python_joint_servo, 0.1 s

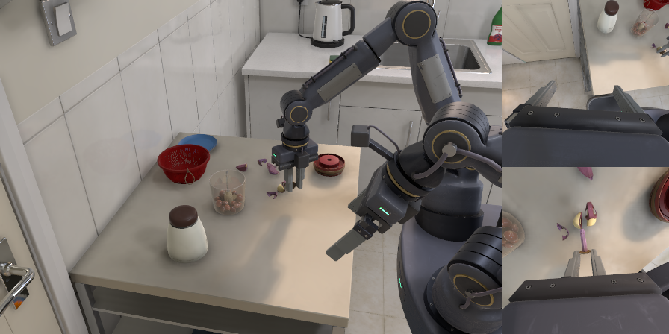R joints -28 31 -18 101 -13 54 72, 452 -136 930, 0 0 -100, -79 -62 0, 20. L joints -35 -35 -15 116 -31 72 6, 310 283 1150, 53 -12 -84, -21 -98 0, 110. Torso joints 484. Base. Camera 315 846 1610, 21 -82 -53, -97 -23 -3
right.servo_j([-0.492, 0.539, -0.317, 1.765, -0.223, 0.943, 1.255])
right.gripper.move(0.020)
left.servo_j([-0.605, -0.606, -0.255, 2.022, -0.535, 1.251, 0.097])
left.gripper.move(0.110)
torso.move(0.484)
base.move(0.000, 0.000, 0.000)

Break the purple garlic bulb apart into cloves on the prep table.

right.servo_j([-0.509, 0.529, -0.278, 1.813, -0.249, 0.922, 1.170])
right.gripper.move(0.019)
